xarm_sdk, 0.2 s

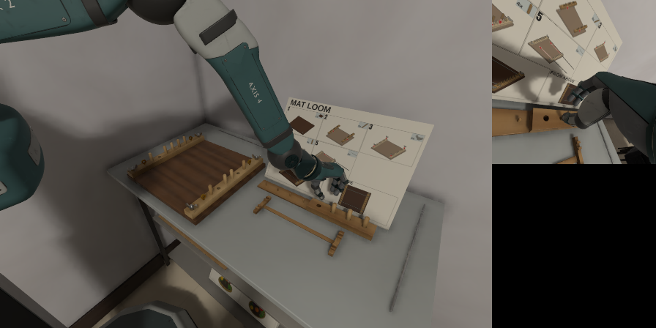R 681 -288 86, 19 -9 -98, 88 -43 21, 26, tips 14 27 124, 24 68 125, 7 67 125. Base. Camera 194 -486 526, 55 61 -57, 73 -69 -4
arm.set_servo_cartesian([681.2, -287.7, 85.5, 167.6, 0.0, 63.9])
arm.set_gripper_position(227)
arm.move_thumb(14.5, 26.6, 123.9)
arm.move_index(24.2, 67.5, 125.5)
arm.move_middle(6.7, 66.9, 124.8)
base.move(0.0, 0.0, 0.0)

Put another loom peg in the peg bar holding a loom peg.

arm.set_servo_cartesian([684.5, -310.5, 82.1, 171.8, -0.2, 62.5])
arm.move_thumb(14.6, 26.4, 123.9)
arm.move_index(24.2, 67.0, 125.5)
arm.move_middle(6.6, 66.7, 124.8)
base.move(-0.1, 0.0, 0.0)
